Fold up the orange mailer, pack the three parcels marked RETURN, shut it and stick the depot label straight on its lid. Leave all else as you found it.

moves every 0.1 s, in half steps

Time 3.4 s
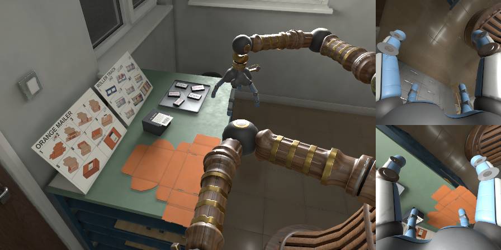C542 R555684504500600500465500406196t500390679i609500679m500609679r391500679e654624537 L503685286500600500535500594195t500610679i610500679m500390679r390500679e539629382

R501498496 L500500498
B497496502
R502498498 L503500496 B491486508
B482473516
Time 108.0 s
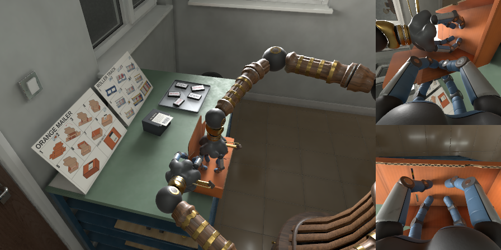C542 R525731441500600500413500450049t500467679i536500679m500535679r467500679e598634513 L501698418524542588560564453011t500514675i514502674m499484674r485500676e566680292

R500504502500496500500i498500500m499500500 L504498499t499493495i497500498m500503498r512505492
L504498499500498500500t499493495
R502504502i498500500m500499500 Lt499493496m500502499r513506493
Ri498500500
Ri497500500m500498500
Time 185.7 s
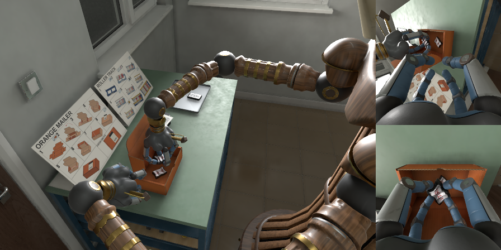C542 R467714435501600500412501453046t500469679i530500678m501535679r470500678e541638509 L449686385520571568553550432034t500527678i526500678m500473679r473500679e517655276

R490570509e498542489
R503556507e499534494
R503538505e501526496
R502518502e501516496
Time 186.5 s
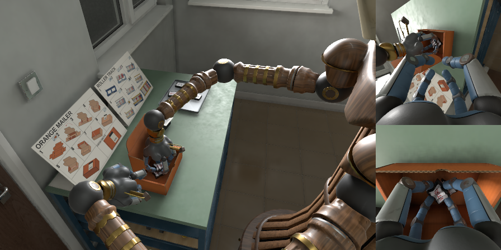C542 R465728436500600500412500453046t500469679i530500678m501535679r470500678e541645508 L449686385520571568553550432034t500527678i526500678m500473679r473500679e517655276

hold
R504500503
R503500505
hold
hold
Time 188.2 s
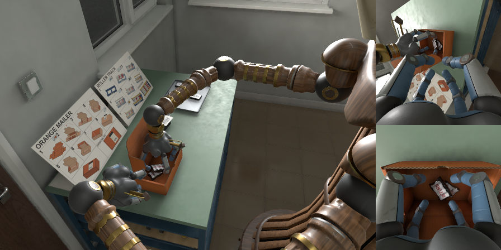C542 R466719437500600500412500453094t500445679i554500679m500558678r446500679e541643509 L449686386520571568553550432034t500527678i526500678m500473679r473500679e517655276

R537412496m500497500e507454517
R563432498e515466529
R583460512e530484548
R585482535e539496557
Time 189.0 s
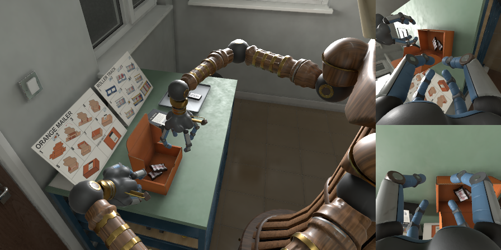C542 R489707458499600500412499453091t500445679i554500679m500555678r446500679e559634533 L449686386520571568553550432034t500527678i526500678m500473679r473500679e517655276

R525500606t500493500i508500500m500506500r493500500e563502557
R516500608e559504548
R506502609e550500539
R496500607500502498500
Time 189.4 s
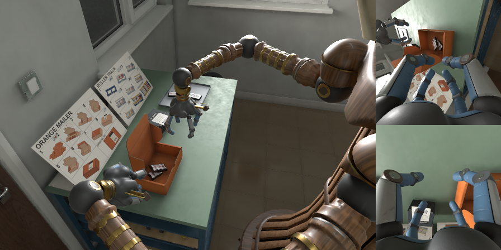C542 R492707482500600500412500453103t500438679i562500679m500561678r439500679e574634545 L449686386520571568553550432034t500527678i526500678m500473679r473500679e517655276

R488502606
R484502605502502500500e531500519
R484504607e524500514
R484502607502502500500e520502512
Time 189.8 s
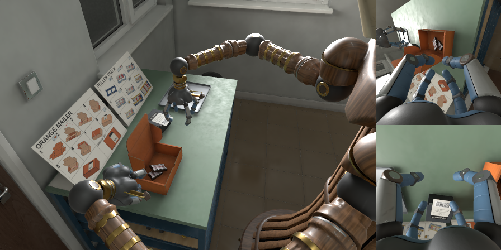C542 R488708506500600500411500454103t500438679i562500679m500561678r439500679e582634550 L449685386520571568553550432034t500527678i526500678m500473679r473500679e517655276

R485504603e515502509
R484502605502504502500e509504506
R482500605e507502505
R484502605
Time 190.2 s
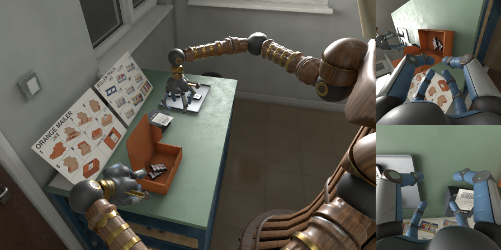C542 R484709529500600500410500456103t500438679i562500679m500561678r439500679e586634552 L449686386520571568553550432034t500527678i526500678m500473679r473500679e517655276

R484504605500502500500
R482498605e487498492
R485502603502502500500e483496491
R484504605e480500486
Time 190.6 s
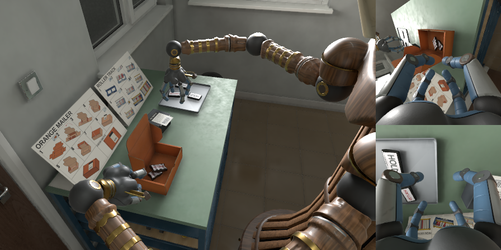C542 R481710553501600499410500457103t500438679i562500679m500561678r439500679e585634552 L449686386520571568553550432034t500527678i526500678m500473679r473500679e517655276

R484504605504502501500e468508483
R483498603504502503500e459502477
R483504603502504502500e448506469
R484506597e440516459
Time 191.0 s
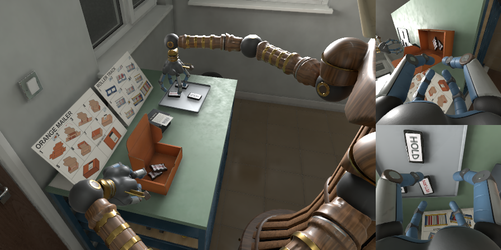C542 R476711577500600498409500458103t500438679i562500679m500561678r439500679e578635548 L449686386520571568553550432034t500527678i526500678m500473679r473500679e517655276

R487524579e437530453
R490532559e431524450
R494524534
R499508508
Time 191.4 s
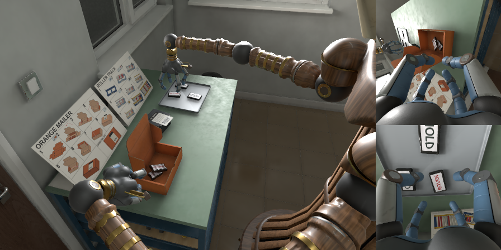C542 R474716588500600498409499458103t500438679i562500679m500561678r439500679e567640540 L449686386520571568553550432034t500527678i526500678m500473679r473500679e517655276

hold
hold
hold
hold
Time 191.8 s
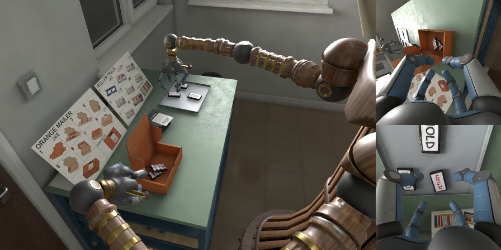C542 R474716588500600500409500458103t500438679i562500679m500561678r439500679e568640540 L449686386520571568553550432034t500527678i526500678m500473679r473500679e517655275

hold
R503498492
hold
hold
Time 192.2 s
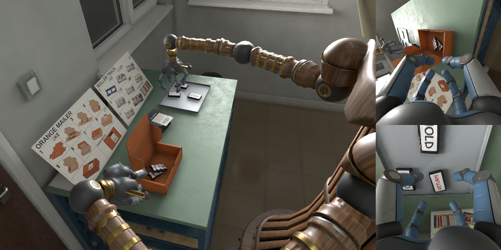C542 R474716587500600500409500458103t500438679i562500679m500561678r439500679e569640541 L449686386520571568553550432034t500527678i526500678m500473679r473500679e517655276

hold
R505530493
R508562491500498500500
R505560495
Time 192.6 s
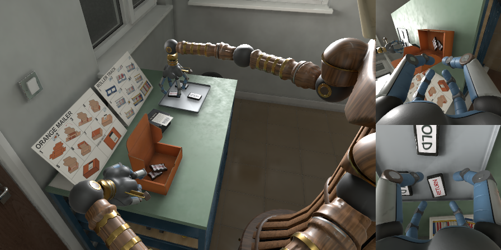C542 R475725586500600499409500458103t500438679i562500679m500561678r439500679e569644540 L449686386520571568553550432034t500527678i526500678m500473679r473500679e517655276

R502536498
R505522497
R505516495
R503512496
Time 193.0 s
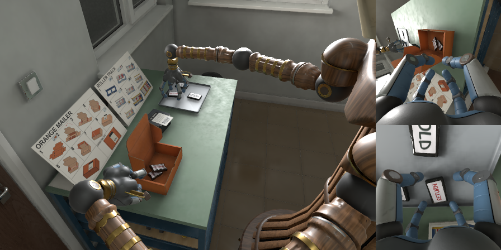C542 R475730587500600500409500458103t500438679i562500679m500561678r439500679e568647539 L449686386520571568553550432034t500527678i526500678m500473679r473500679e517655276

R503510496
R503506496
hold
hold
R505498497t500505500i495501500m500495500r505501500
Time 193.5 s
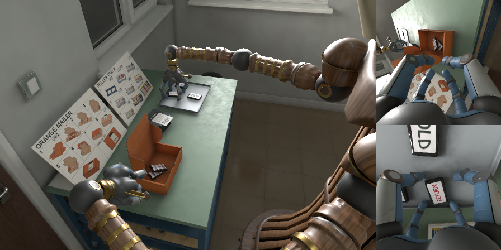C542 R475731586500600500409500458103t500438679i562500679m500561678r439499678e567648538 L449686386520571568553550432034t500527678i526500678m500473679r473500679e517655276

R505496497t500511500i489500500m500489500r511501500
Rt500512500i488500500m500489500r511500500
Rt500512500i488500500m500489500r511500500
Rt500512500i488500500m500489500r511500500
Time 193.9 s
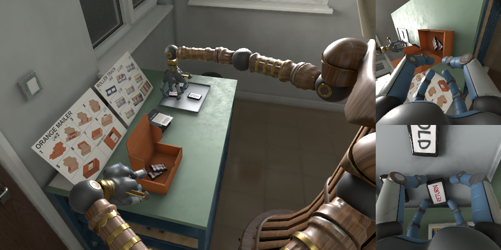C542 R475731586500600500409500458084t500449679i552500679m500552679r449500678e568648539 L449686386520571568553550432034t500527678i526500678m500473679r473500679e517655276

Rt500512500i488500500m500488500r511500500
Rt500513500i488500500m500488500r511500500
Rt500514499i488500500m500487499r511500500
Rt500502499i488500500m500498499r512500500
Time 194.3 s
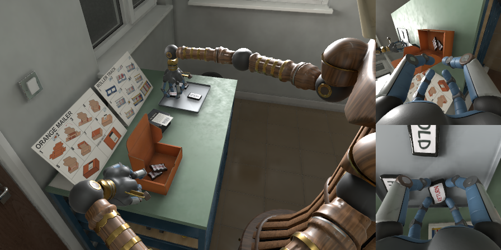C542 R475731586500600500409500458061t500462680i537500679m500543680r462500679e568648539 L449686386520571568553550432034t500527678i526500678m500473679r473500679e517655276

Ri488500500r512500500
Rt500505498i497500498m500494498r503500498
Rt500510498i496500497m500489498r503500497
hold
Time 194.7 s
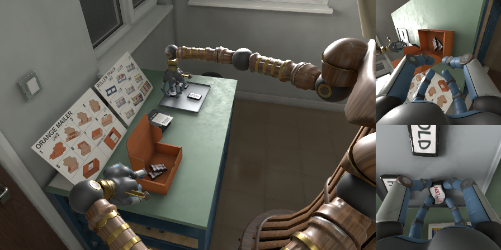C542 R475731586500600500409500458056t500465679i531500679m501540679r466500679e568648539 L449686386520571568553550432034t500527678i526500678m500473679r473500679e517655276

Ri497500498m499492498
Rt500505499
Rr503500499
hold
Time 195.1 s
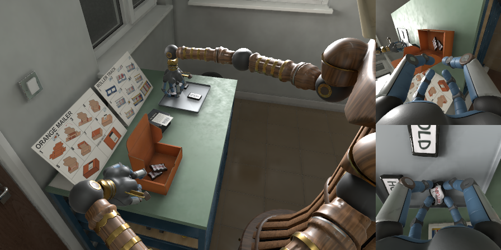C542 R475731586500600500409500458049t500468679i530501678m501536678r467500678e568648539 L449686386520571568553550432034t500527678i526500678m500473679r473500679e517655276

Rm500495499r504500499
Ri498499500
hold
Rt500504498i497499499
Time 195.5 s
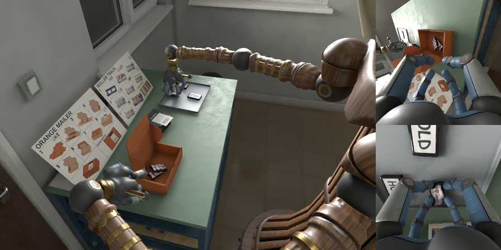C542 R475731586500600500409500458046t500469679i530501678m501534678r468500678e568648539 L449686386520571568553550432034t500527678i526500678m500473679r473500679e517655276

hold
Rr503500499
hold
Rt500503499
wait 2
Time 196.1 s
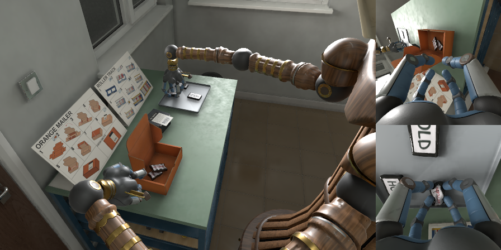C542 R475731586500600500409500458045t500470678i529500677m501534678r469500678e568648539 L449686386520571568553550432034t500527678i526500678m500473679r473500679e517655276

R504494499
R504490499
R503486496
R503482496
